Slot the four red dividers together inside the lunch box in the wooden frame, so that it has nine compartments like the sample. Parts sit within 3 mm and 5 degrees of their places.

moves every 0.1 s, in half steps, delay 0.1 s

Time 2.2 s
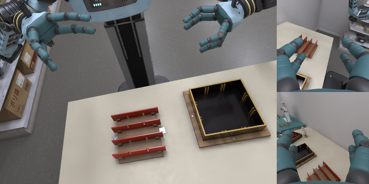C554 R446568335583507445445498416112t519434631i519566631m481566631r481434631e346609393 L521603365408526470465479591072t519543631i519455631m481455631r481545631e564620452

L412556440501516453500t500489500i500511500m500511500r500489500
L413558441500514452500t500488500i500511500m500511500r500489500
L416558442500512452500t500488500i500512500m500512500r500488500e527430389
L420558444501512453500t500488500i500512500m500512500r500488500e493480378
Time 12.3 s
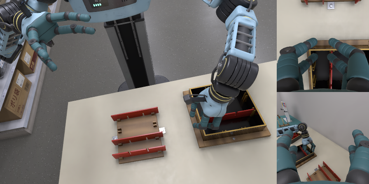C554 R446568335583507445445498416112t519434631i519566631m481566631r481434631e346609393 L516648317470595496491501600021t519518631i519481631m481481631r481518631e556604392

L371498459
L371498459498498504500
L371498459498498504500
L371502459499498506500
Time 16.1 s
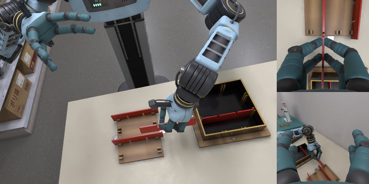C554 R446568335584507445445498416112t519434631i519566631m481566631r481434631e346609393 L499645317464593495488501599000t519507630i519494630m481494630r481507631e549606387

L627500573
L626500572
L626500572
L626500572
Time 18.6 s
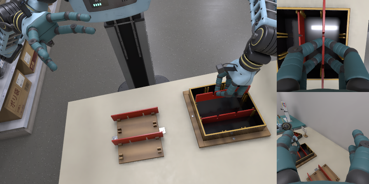C554 R446568335583507445445498416112t519434631i519566631m481566631r481434631e346609393 L546650344465594497488498599000t519507630i519494630m481494630r481507631e576596421

L498534501
L498544501
L498550501
L500550503
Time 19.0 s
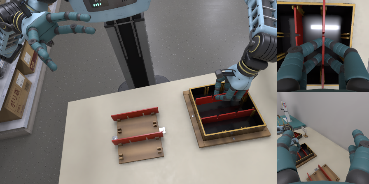C554 R446568335583507445445498416112t519434631i519566631m481566631r481434631e346609393 L546657344465594498488498599000t519507630i519494630m481494630r481507631e575598421

L500540503
L500528503
L498514501
L498506501
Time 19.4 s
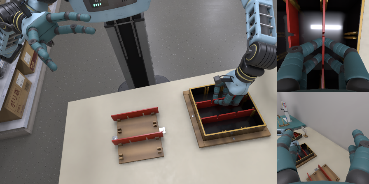C554 R446568335583507445445498416112t519434631i519566631m481566631r481434631e346609393 L546663344465594498488498599000t519507630i519494630m481494630r481507631e575600421

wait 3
L498500501t500486493i500522487m500520489r500479488
L498498501t500500501i500500501m500499500r500499500
Lt500502500i500498500m500498500r500502500
L500494503t500504500i500496500m500496500r500504500
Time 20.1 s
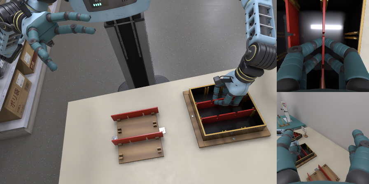C554 R446568335583507445445498416112t519434631i519566631m481566631r481434631e346609393 L546663344465594497488498599000t519509631i519493631m481492631r481508631e575600420

L500480503t500509499i500490499m500491499r500509499
L498462501t500510500i500489500m500490500r500510500
L494438499t500506500i500492500m500493500r500507500
L483426495
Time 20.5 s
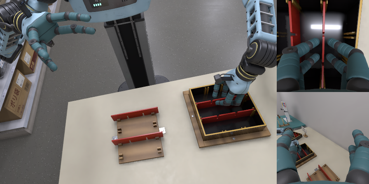C554 R446568335583507445445498416112t519434631i519566631m481566631r481434631e346609393 L545658344465594497487498599020t519518631i519483631m481483630r481517631e575598421

L452430484
L418444471
L390464457
L376480450
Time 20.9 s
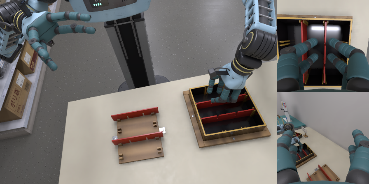C554 R446568335583507445445498416112t519434631i519566631m481566631r481434631e346609393 L535648340465594498488498599020t519518631i519482631m481482631r481518631e573600415

L371490449497500500500
L369496451
L370496452
L372498451
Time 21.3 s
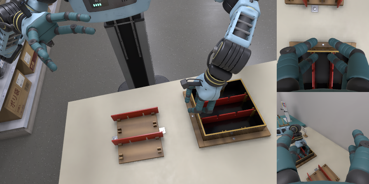C554 R446568335583507445445498416112t519434631i519566631m481566631r481434631e346609393 L514648330466594497488499599020t519518631i519482631m481482631r481518631e564606402

L372498451
L371500449497500500500
L371502449e403512429
L375508451
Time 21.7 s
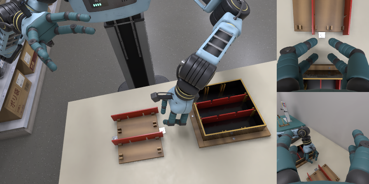C554 R446568335583507445445498416112t519434631i519566631m481566631r481434631e346609393 L496648323466594497488499599020t519518631i519482631m481482631r481518631e554607392

L388524459
L409540465
L441552478497500500500
L471554490
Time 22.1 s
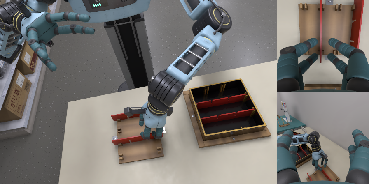C554 R446568335583507445445498416112t519434631i519566631m481566631r481434631e346609393 L478652315466594497488499599020t519518631i519482631m481482631r481518631e538609382

L493550498
L501542502
L504528502498500501500
hold
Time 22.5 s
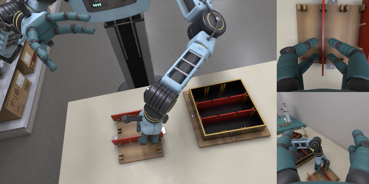C554 R446568335583507445445498416112t519434631i519566631m481566631r481434631e346609393 L476660314466594496488500599020t519518631i519482631m481482631r481518631e534611382

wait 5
L502500503
hold
hold
hold
